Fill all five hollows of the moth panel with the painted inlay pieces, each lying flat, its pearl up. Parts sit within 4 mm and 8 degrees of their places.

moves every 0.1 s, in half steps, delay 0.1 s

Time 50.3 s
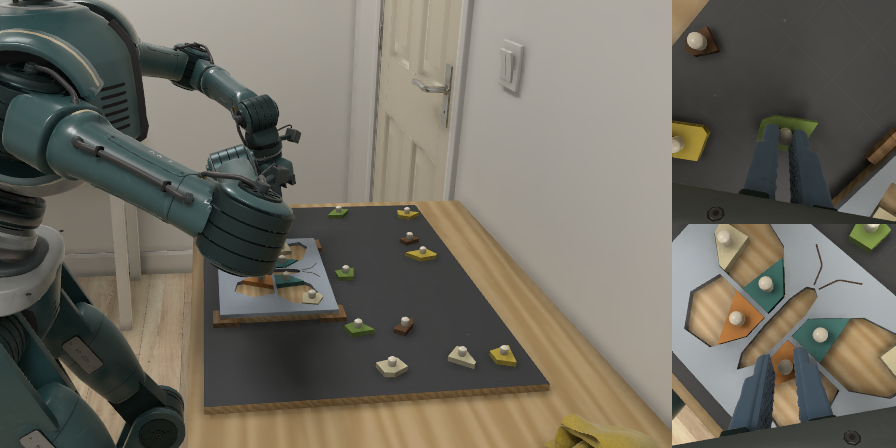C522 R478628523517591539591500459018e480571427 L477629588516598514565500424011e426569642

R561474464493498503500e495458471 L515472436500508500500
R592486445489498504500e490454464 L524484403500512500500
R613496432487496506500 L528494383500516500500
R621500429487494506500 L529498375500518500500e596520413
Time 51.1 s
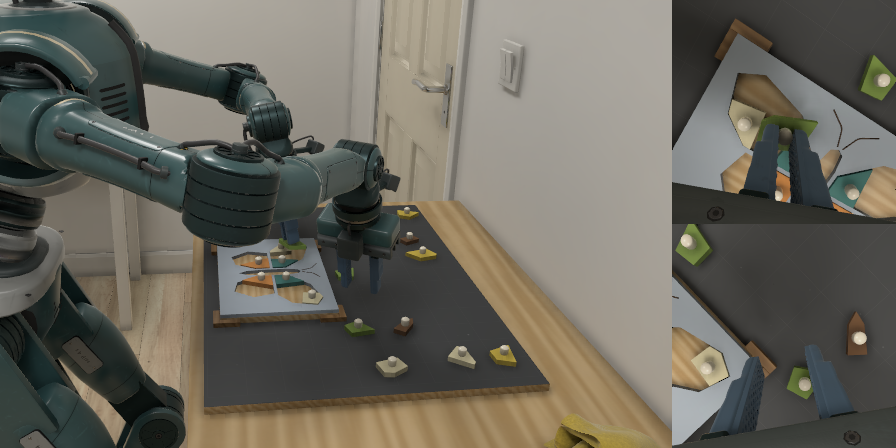C522 R522624496508597524593501464036e478560420 L488625541518598510547500412011e460575608

R566506458491498503500 L528502383500516500500
R536504478 L525502397498514500500
R513502492 L516502430498510498500
L508502463498506498500
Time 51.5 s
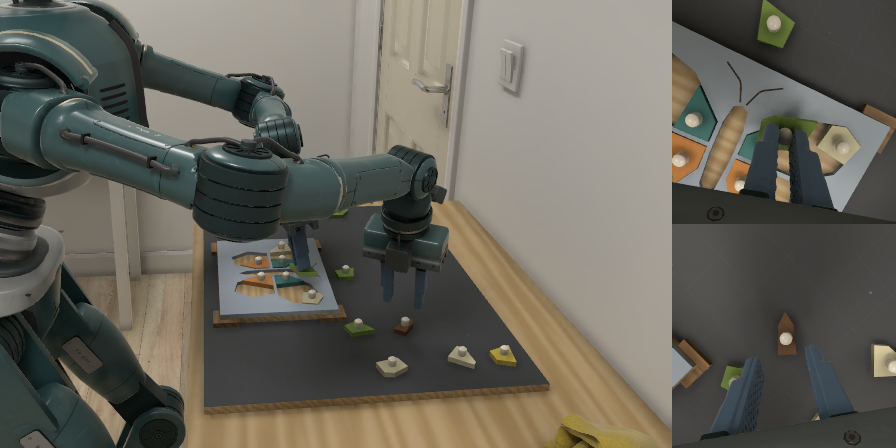C522 R532625490506598521594501465036e479560422 L493625520519598508538501408011e467575588

R500500500
L502500498
hold
hold
R502502500 L500506500508500503500
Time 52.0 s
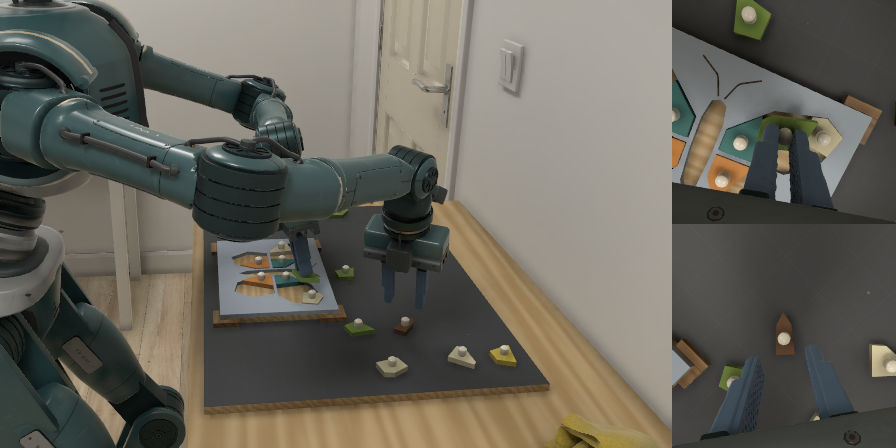C522 R532625490507598520594501465036e479560422 L493625518520598507537500407011e467576587

R502506502498498500488 L498512502513500506500
R501510506 L498514500513500506500
R503514507500500500500 L500514500512500504500
R503516509 L500510500
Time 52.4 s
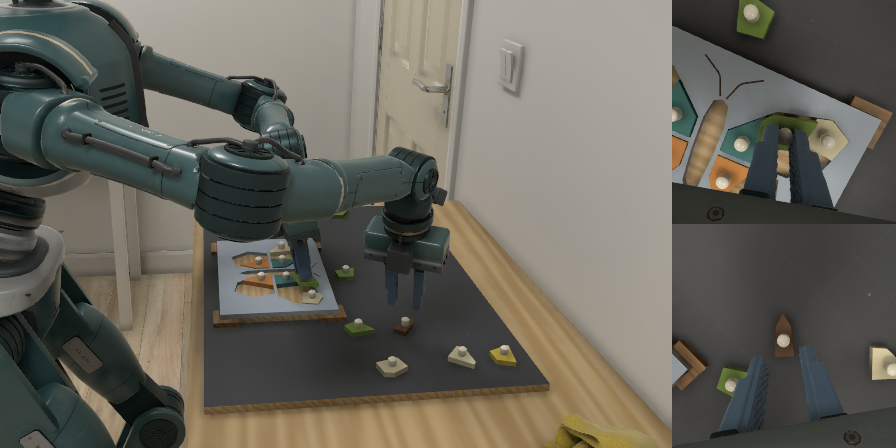C522 R532626490507598520594500466024e480560423 L493628518516598515537509407011e468575582

R503516509 L500506500
R503516507 L498506498
R503516505 L501506496
R502516502 L501504496
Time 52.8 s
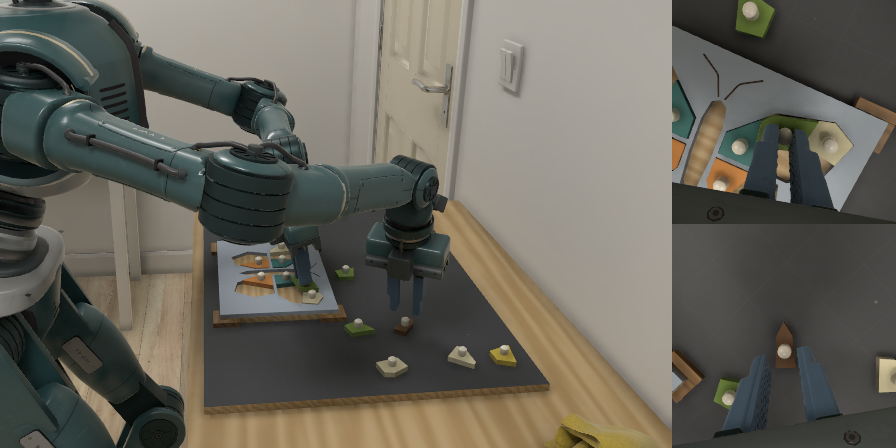C522 R533630492507598520594500465024e481562425 L493629518515597517537510408011e468576581

R500516502 L500504498
R500516502 L500506500
R500514500 L500506500496500499500
R500514500 L500506502488500496500
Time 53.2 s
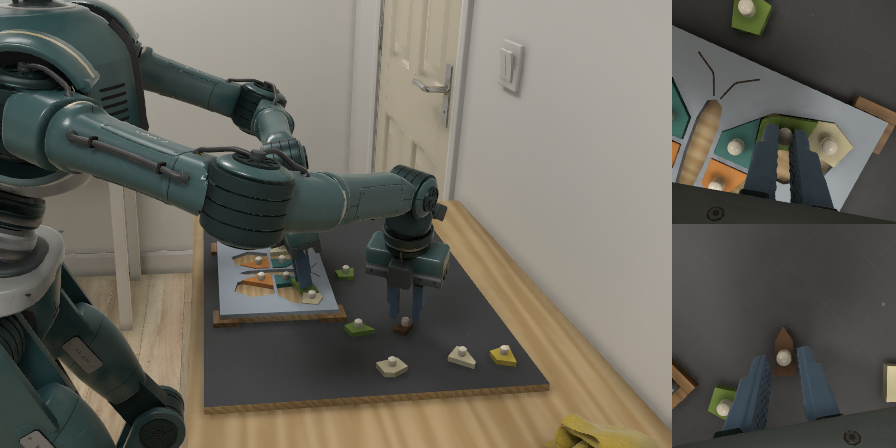C522 R533633492507598520594500466024e481564426 L493631517516597517537510408011e468577581

R500512500 L499506504483500493500
L499506504487500494500
R500502500500500500476 L502504500494500497510
L502502498500500500507
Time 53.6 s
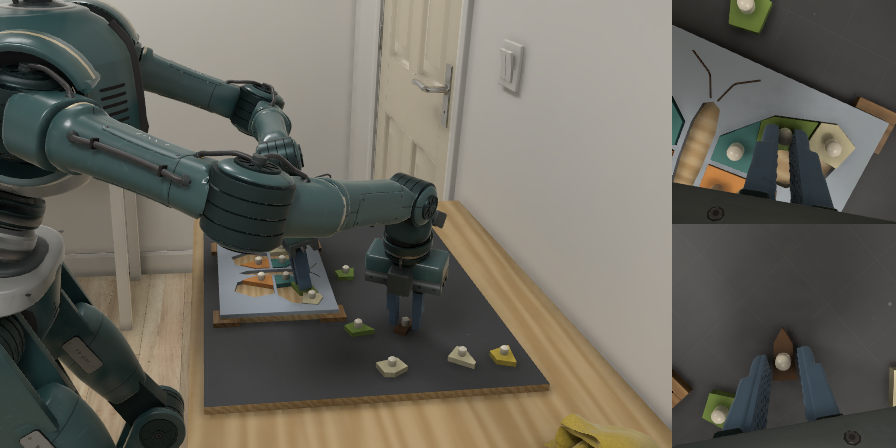C522 R533635492507598520594500466024e481565426 L493632518520598508537500407011e466578587

hold
hold
hold
hold
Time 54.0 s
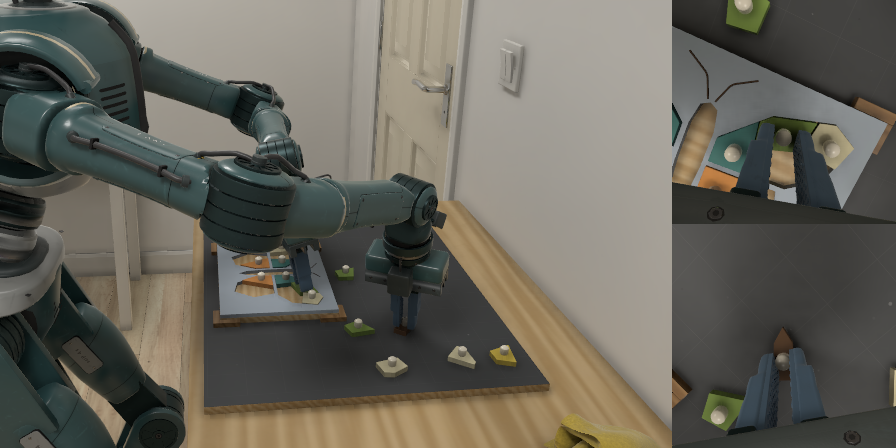C522 R533635492507598520594500466011e481565426 L493632518519598508537500407018e466578586

R500496500 L500498500
R500482500 L500488500
R500466500 L500478502
R500458500 L502474514500496500500
R498458500500498500500 L505474533500490500518
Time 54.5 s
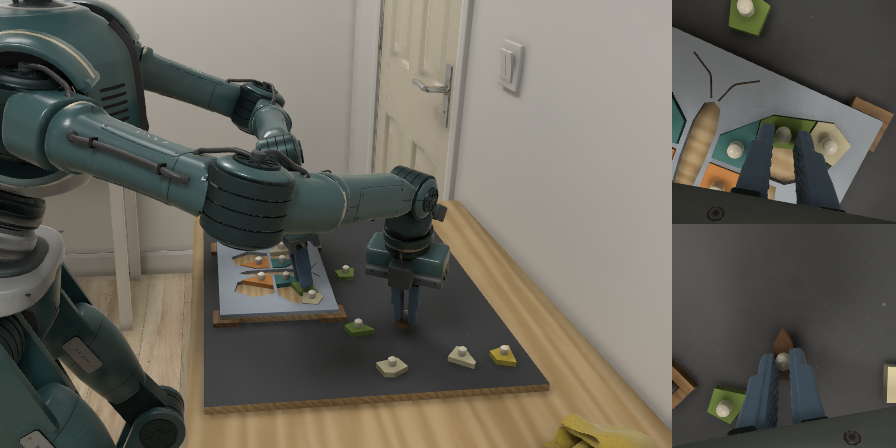C522 R533630492507598520594500466011e481562425 L493629518519598508537500407018e467577587

R491466505500490500500 L511478569500482500500
R480480513500478500500 L517486602500474500500
R457490529500452500500 L520494625500466500500
R434496542500426500500 L520498633500464502500
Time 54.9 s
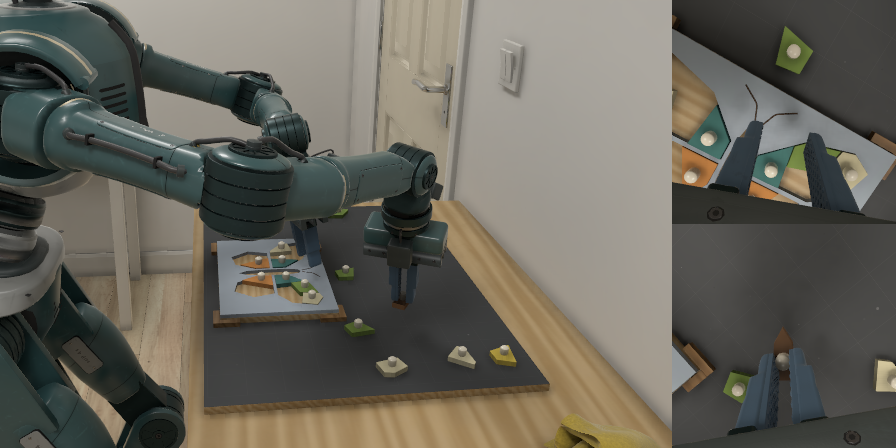C522 R530624494504598521597500478011e481560425 L496625536518598511552500414036e462575603

R418500551500412500500e508498515 L520498635500464502500
R412502554500404500500e513498529 L520498637500464500500
R410500556500402500500 L520500637502464500500
R410500556500402500500 L522500635502464500500
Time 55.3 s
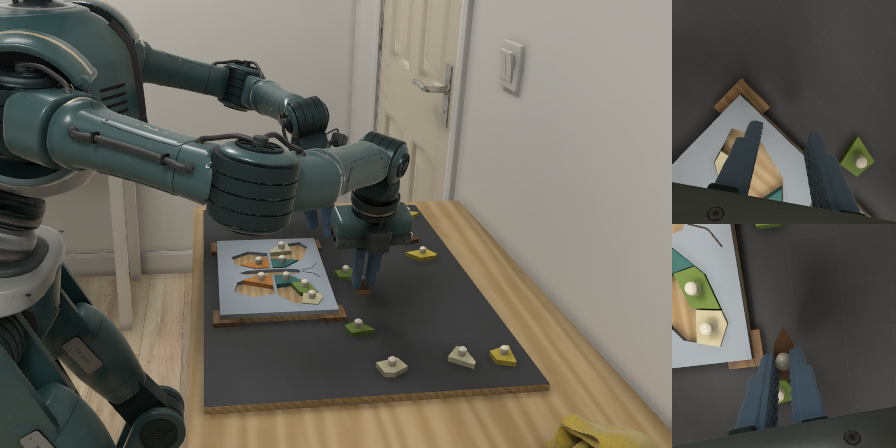C522 R512624506491598519590500544011e483560430 L500624565514598515573500432036e451572622

R410500556500402500500 L522500635502464500500
R410500556500400500500 L520498635500464500500
R410500556502400500500 L519498627500466500500e459482540
R412502556502404500500 L516498610502470500500e471482528
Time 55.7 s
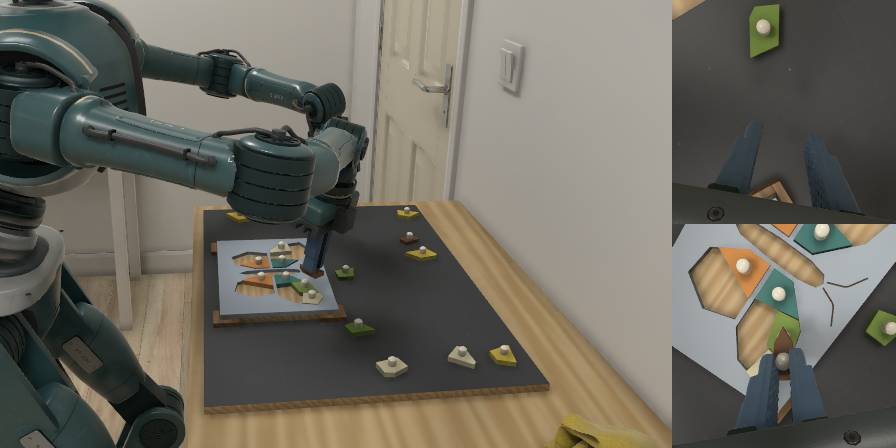C522 R492624518480598507536500593011e487561443 L504624595509598518589500454036e440569633

R418506551500410500500 L512498575502480500500
R428508545500420500500 L508498540500490498500
R450508530502446500500 L504498515500496498500
R475506516502472500500 L499500504502498500500
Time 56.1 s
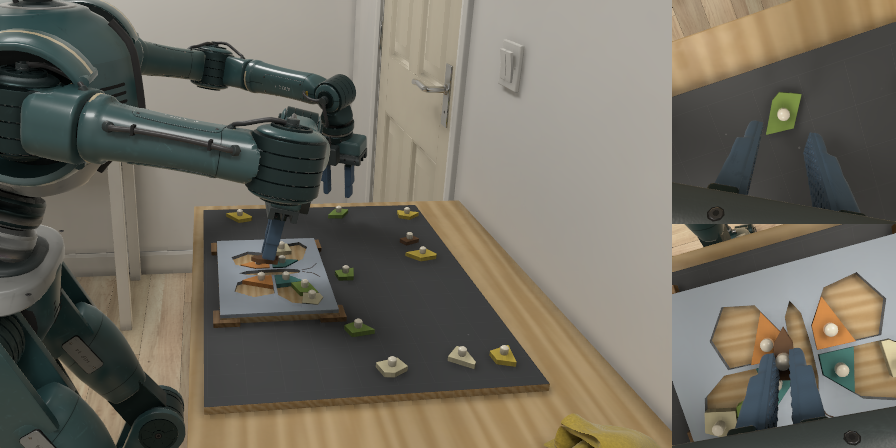C522 R475626529480598494473501596011e489562458 L507623609507598519594500466036e437568635

R491504507
R498502502500498500500
hold
hold
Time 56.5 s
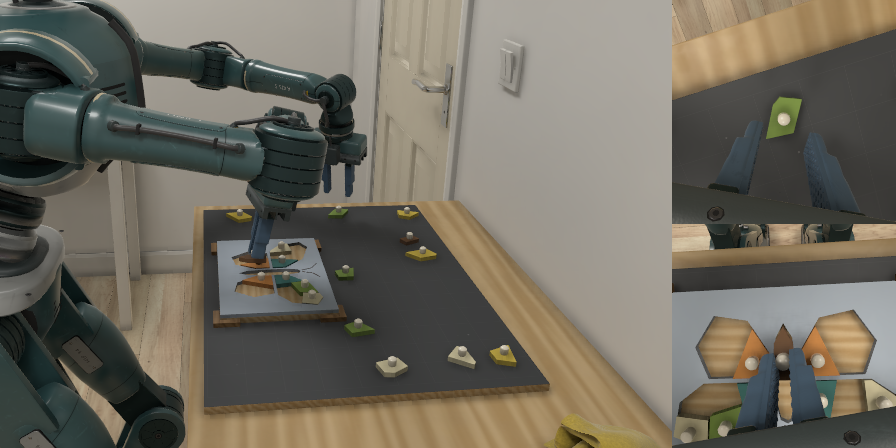C522 R473626530480598493466500594011e489563459 L506623609507598520594500466036e438568635

R504508501488500500500 L502502500
R506516501477500502500 L502506500500500500488
R506520501475500502500 L501512504
R504520501482500501500 L501516506
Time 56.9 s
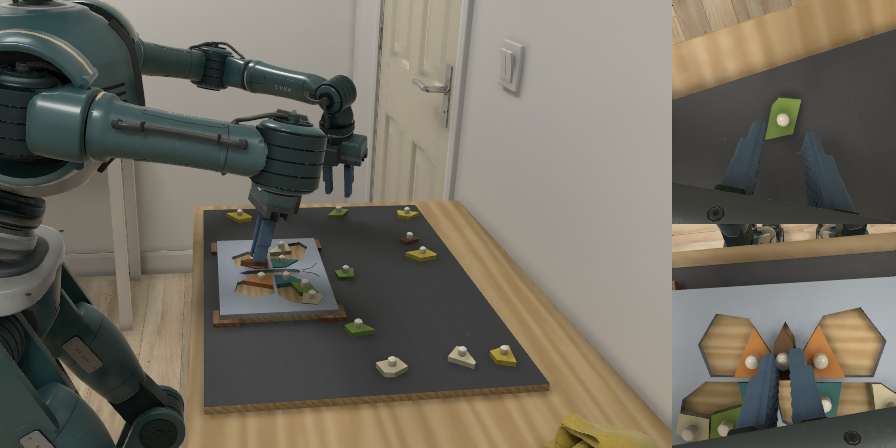C522 R474629530479596480466512593011e488563467 L507625609507598520594500466024e438568635

R500514500490498500500 L501518504
R498508502 L501520504
R500504502 L501518504
R499504504 L500518502
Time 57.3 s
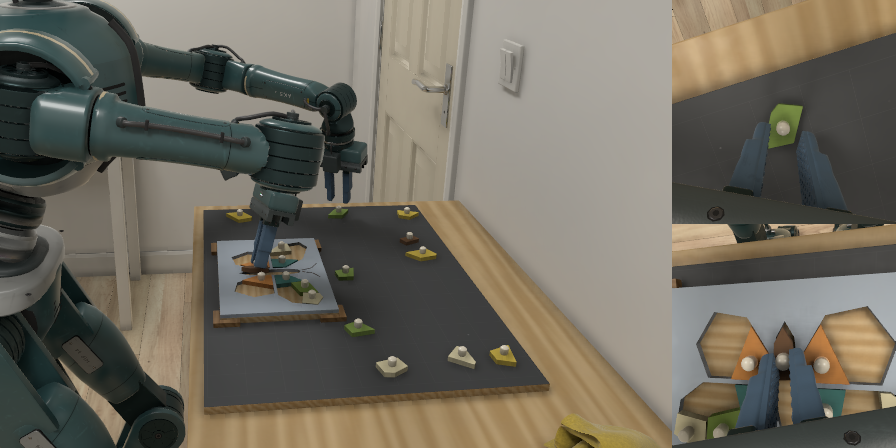C522 R474631530479595476465516592011e488564470 L507629611507598520594500466024e438570635

R498504502502500500500 L500518500
R498506500506500501500 L500518500
R496506497520500499500 L500518500
R494506497531502497500 L500514500
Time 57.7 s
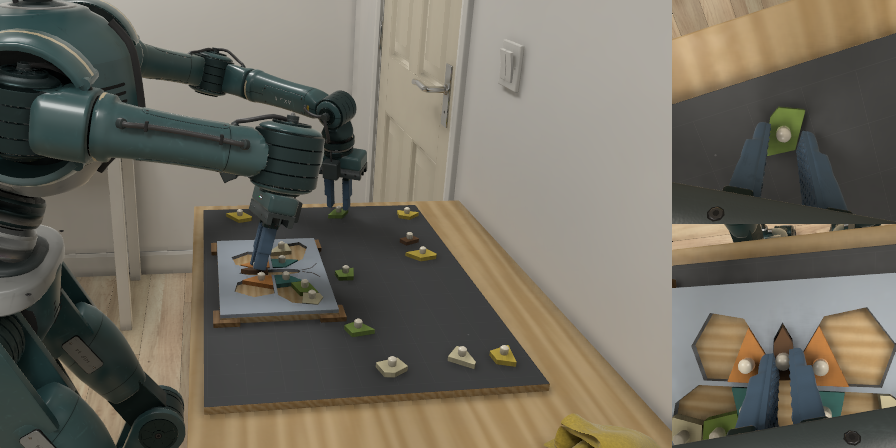C522 R474632530479596482465510593011e488565466 L507633611507598520594500466024e437571634

R496504497523502498500 L500508500
R498502498508500499510 L500504500500500500476
R500500500502500500507
R500500500
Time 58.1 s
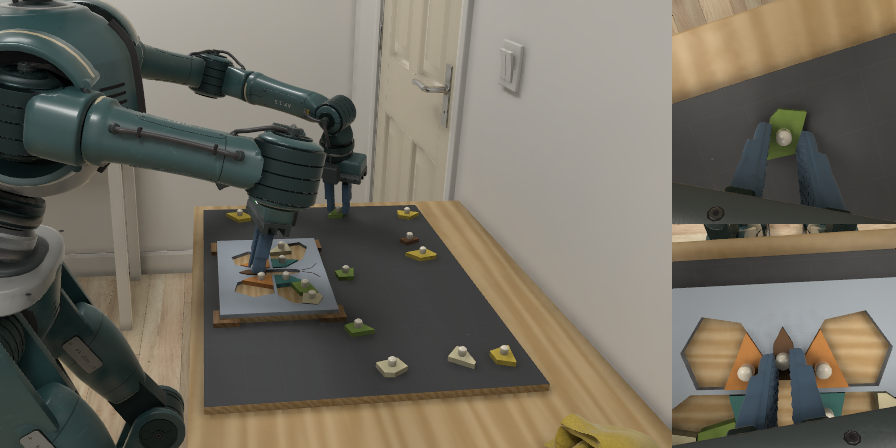C522 R473633530480598493466500594018e488566460 L507634611507598520594500466013e438572634

hold
hold
hold
R500498500 L500496500
R500486500 L500486500
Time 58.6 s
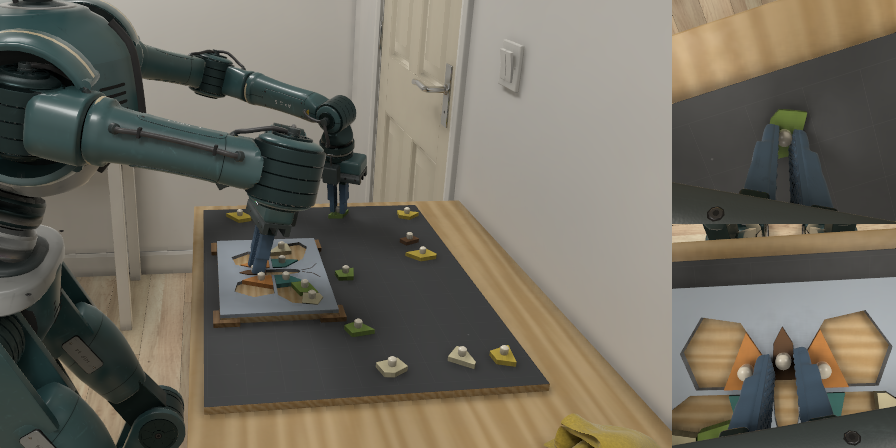C522 R473633530480598493466500594018e488566460 L507634611507598520594500466010e438572634

R502474498 L500474498500502500500
R512466492500506500500 L497466493500510500500
R523466482500514500518 L494464485500522500500
R551474462500532500500 L490472466498546500500
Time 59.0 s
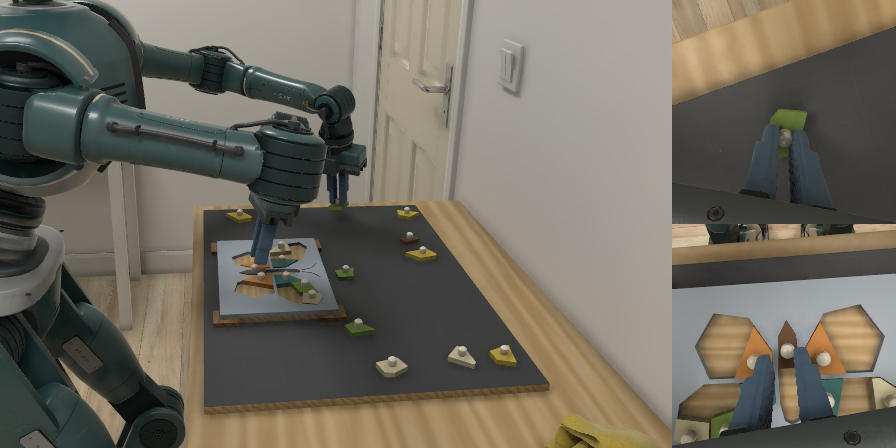C522 R476626528480598494471500596018e489563457 L506627609508598519591500459010e437569635

R577484442500548500500e496480428 L484484449498570500500
R593494428498560500500 L480494436500586500500
R600500423498564500500 L477498431500592502500
R602500424500564500500 L477500431498594502500
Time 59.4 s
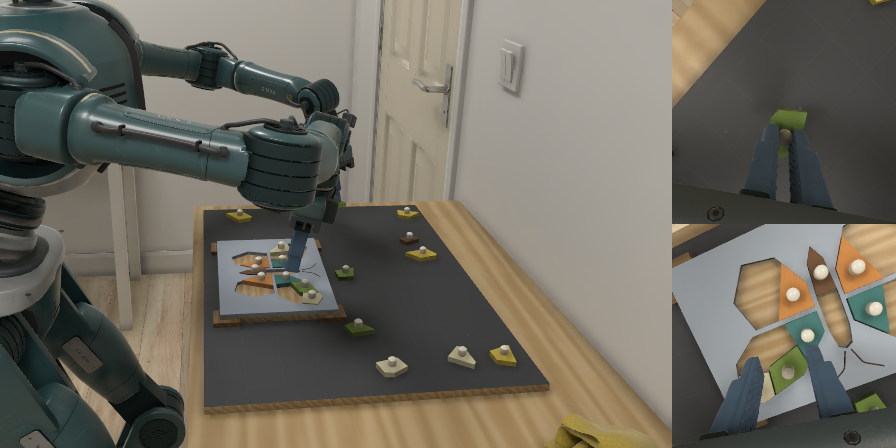C522 R495624513479598502512500599036e487560440 L502625596518598511551501414010e435568637

R602500424500564500500 L477500431498594502500e497492504
R602502424500564500500 L477500431498594500500
R602502424500564500500 L479500432498596500500
R602502424498564500500 L479500432498596500500
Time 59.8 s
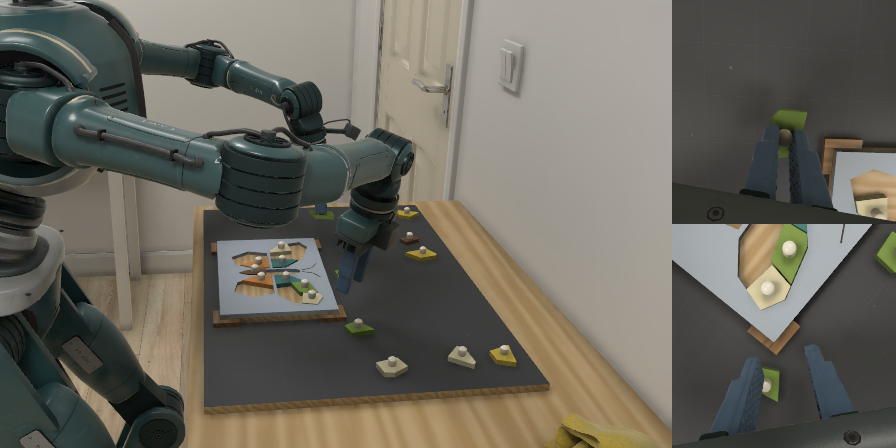C522 R517624497482598512558500582036e483560429 L498625581521598497482500402010e435567637

R602502422498564500500 L479500432500594502500
R602502422500564500500 L479500432500594500500
R600502423500564500500 L479500432498596500500
R593502430498560500500 L479500432498596500500
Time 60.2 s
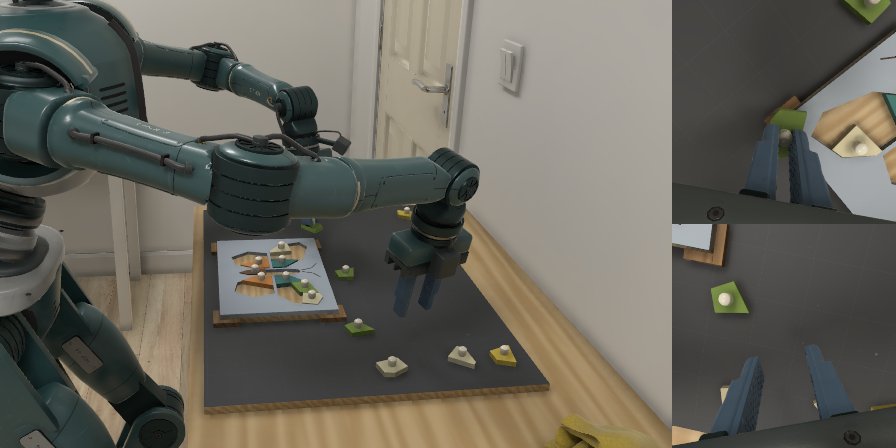C522 R539624479490598519589501545036e482560428 L493625566513598484422500437010e440568634

R583502441498552500500 L479500434500594500500e539496470
R557502461500536498500 L480502438500588500500
R530502479500518498500 L483502444498576500500
R511500494 L488502462498552502500
